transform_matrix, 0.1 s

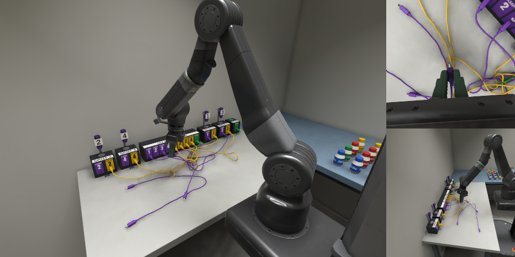R 529 138 124, 12 14 -98, 75 -66 0, 11. Base. Camera -173 452 585, 78 -48 -40, -53 -85 -2
matrix: 0.652 0.748 0.121 0.529 0.735 -0.664 0.141 0.138 0.186 -0.002 -0.983 0.124; gripper: 0.011
base: 0.000 0.000 0.000

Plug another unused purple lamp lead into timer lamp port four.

matrix: 0.816 0.558 0.153 0.562 0.548 -0.830 0.103 0.123 0.184 0.000 -0.983 0.120; gripper: 0.000
